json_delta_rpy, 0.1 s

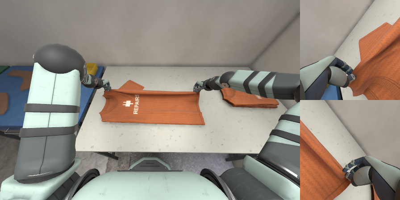R 584 -324 79, 0 0 -100, 100 -2 0, 0, tips 13 42 101, 25 45 104, 3 49 105, -10 45 103. L 596 290 80, -1 1 -100, -100 2 1, 1, tips 13 -36 102, 15 -51 105, 4 -49 104, -11 -46 102. Base. Head 0 54. Camera 129 -1 608, 59 0 -81, 0 -100 0

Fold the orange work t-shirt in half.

{"right": {"position": {"x": -8.0, "y": -0.7, "z": 9.3}, "index": {"index_x": -0.4, "index_y": 1.3, "index_z": 0.7}}, "left": {"position": {"x": -8.1, "y": 0.0, "z": 9.1}, "grip": 0.00}}
